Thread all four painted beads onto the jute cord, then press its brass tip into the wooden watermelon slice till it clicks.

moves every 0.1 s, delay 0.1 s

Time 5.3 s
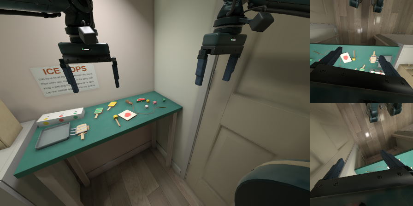C528 R547524334500600500407500462110e599492286 L452529332500600501407500462110e425488263

hold
B504501502
B513503508
B525507516
B537510523
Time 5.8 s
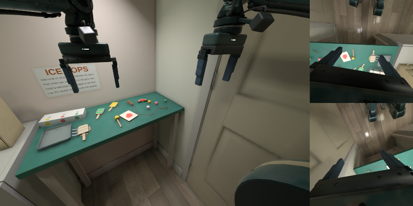C528 R546528339500600500408500461110e600497290 L451532336500600501408500461110e426492266

B547513529
B555516534
B560518538
B561518539
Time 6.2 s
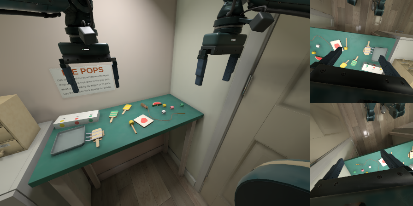C528 R546526337500600500408500460110e603494287 L451530333500600501409500460110e428490261

B560517538
B556516535
B549514531
B540511526
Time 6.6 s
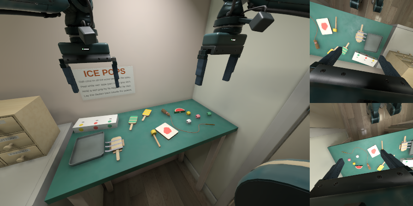C529 R544526329500600500408500462110e599494277 L449530326500600501408501462110e425490255

B530508519
B518505511
hold
hold
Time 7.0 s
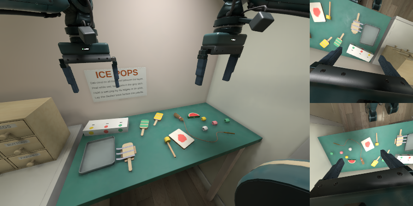C529 R547526333500600500408500462110e600493284 L452530330500600501408501462110e426489261

hold
hold
hold
hold
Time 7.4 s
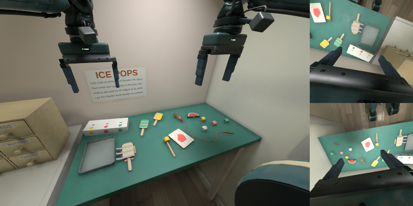C529 R547526333500600500408500462110e600494285 L452530330500600501408500462110e426489261

R503503501500503500460 L503502501500498498460
R505508502500506500460 L506504502499495496460
R509513504500511500460 L511508503498491494460
R513517505500515500460 L516510504498488492460
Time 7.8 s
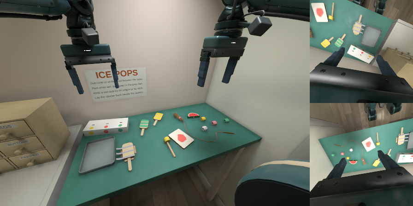C529 R549528333500600500405500468090e601494285 L454531331504600500410504457091e425490262

R516520506500518500460 L518512505498486490460
R517522507500519500460 L519512506498486490460
R516522506500519500460 L519512506498486490460
R516522506500519500467 L519512506497485489466
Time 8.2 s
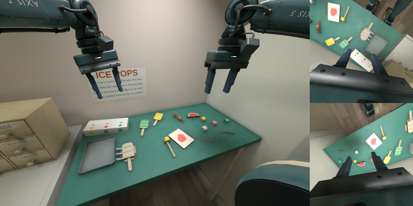C529 R556537336500600500400500494054e606499284 L462536333518598499422514439055e425493264

R516522507500519500500 L519512507497485489500
R516522507500519500500 L519512507498485489500e497504502
R517521506500519500500 L519512507498485490500
R516521506500519500500 L518511506498485490500
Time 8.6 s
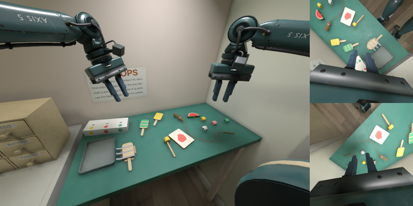C529 R563546339500600499403500523026e610505283 L470541336534594501441523423026e423496266

R516522507500519500500 L518512507498485489500
R516522506500519500500 L518512507498486489500
R517521506501519500500 L518512507497486489500
R516521507500519500500 L518511507497485489500
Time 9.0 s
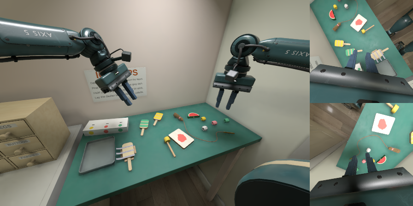C529 R570556341499600500413500550026e614511282 L478546339548587507463527411026e421498267

R516521507500519500500 L518512508498485490500
R516520507500519499500 L518512508498485490500
R515520507500519500500 L518511508498485489500
R515519507500519500500 L517511508498485489500
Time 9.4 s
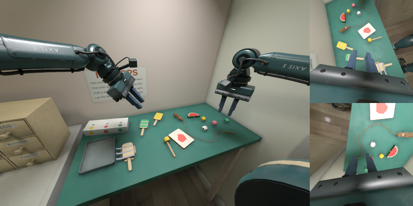C529 R577565344500600500431500573026e617517282 L486551342559579516488528405026e418500268

R515519507500519500500 L517512508498486489500e500502502
R515519507500519500500 L518512508497486489500e501504504
R514520507500519500500 L519512509497486488500e500508506
R515519507500519500500 L520512509498487487500
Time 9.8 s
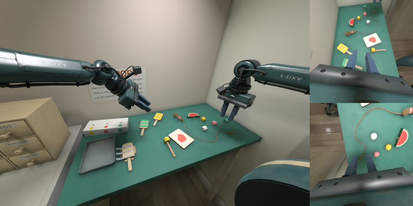C529 R583574347500600500455500589026e619521281 L494557346567570527514524404026e418502269

R515519507500519500500 L520513510499488487500
R515519507500519500500 L521513510498488487500
R515519507500519500500 L520512510498489487500
R514519507501519500500 L519511508499490487500
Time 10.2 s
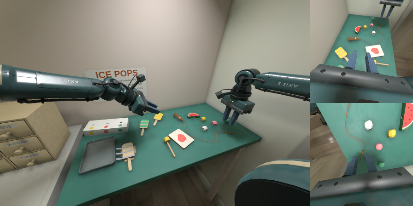C529 R590582350499600499482500598026e620523281 L503562351573557538535516408026e418508273

R514519507501519499500 L514508507499492490500
R514519507500518500500 L509506505499495494500
R515520505500515500500 L504502502500498497500
R514520502500511500500
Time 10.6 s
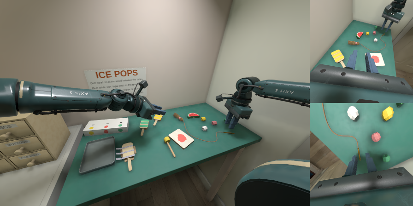C529 R596591353500600500510500600026e620525282 L509565353576547544546509412026e418515277

R510516500500506500500 L500500500
R506511499500503500500
R503505499
hold
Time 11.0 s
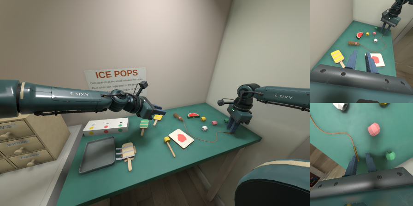C529 R600597353500600500519500598026e620526282 L509565353576547545546510412026e418516277

R500500500
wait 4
L500500499
hold
hold
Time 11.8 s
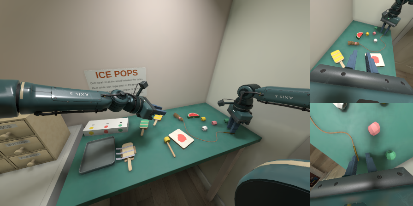C529 R600597353500600500518500598026e620525282 L509565353576547544546510412026e418516277

hold
R500500497
R499500493
R499500492500499500500
R499500493
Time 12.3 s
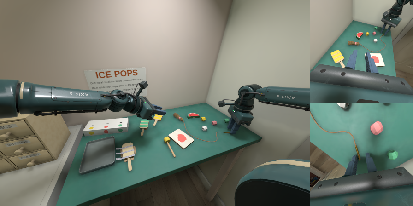C529 R600597351500600500518500598026e620524281 L509565353576547545546510412026e418515277

R500500496
R500500498 L501500500
hold
hold
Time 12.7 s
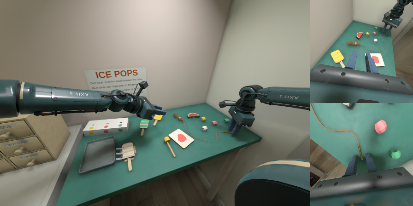C529 R600597349500600500517500598026e620522280 L509565353576547545546510412026e418516277

hold
R501500500
R502502500
R503504499
R503505499
R503504499
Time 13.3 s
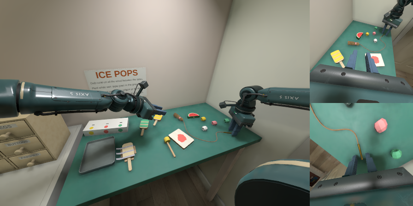C529 R600598349500600500517500598026e620522279 L509565353576547545546510412026e418515277

R504504499
R504504499
R503504499
R502505499
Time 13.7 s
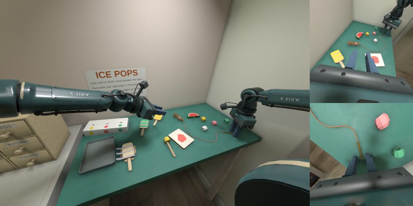C529 R602600349500600500517500598026e620522279 L509565353576547545546510412026e418515277

R500500500
hold
hold
hold
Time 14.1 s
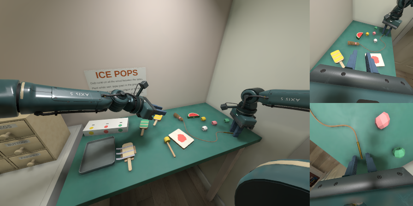C529 R602600349500600500517500598026e620522279 L509565353576547545546510412026e418515277

hold
hold
R500500500500500500474
hold
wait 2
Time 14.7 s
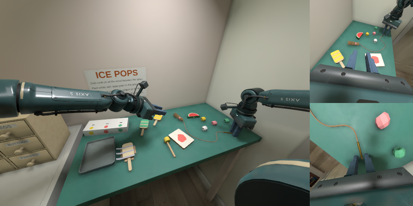C529 R602600349500600500517500598015e620522279 L509565353576547545546510412026e418515277

hold
hold
hold
hold
R500495500 L503501502500498498500
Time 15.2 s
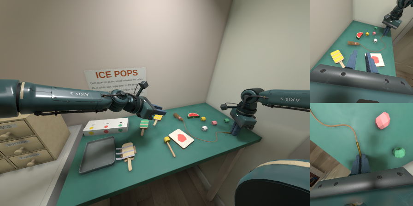C529 R602600349500600500517500598004e620522279 L509565353576547545546510412026e418515277

R499490500501500500500 L507503503499496495500
R497485501503497499500 L512506505499494492500
R494484503504494499500 L516508508499491489500
R491487506507491498500 L519509510498489487500
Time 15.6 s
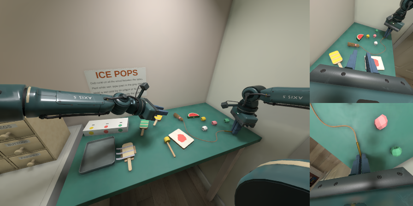C529 R601597349501600502516498599004e620520278 L512567355577542548551505414026e419519279

R488491508510488498500 L519509510498489487500
R486493508511486498500 L519509510499489487500
R485493508512485497500 L519510510499489486500
R485494508512485497500 L519510511498488486500
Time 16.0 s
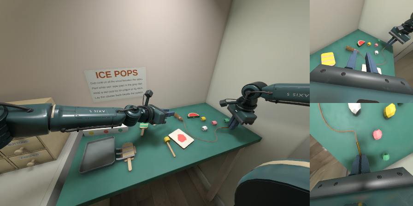C529 R597592352502599515499485599004e620517275 L520571359575529560564492424026e422532283

R485494509512485497500 L518509510498488486500
R485494509512485498500 L518508509499489487500
R485494508511486498500 L516508509499490488500
R485494508512486497500 L512506507499492490500
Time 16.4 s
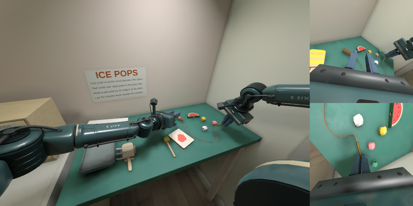C529 R590589356501594533475468592004e620516272 L528575363568516572573476436026e428550286

R484493508512485497500 L507504504499495494500
R484493508512485497500 L503502502500498497500
R484493508512486497500
R484493508511486497500
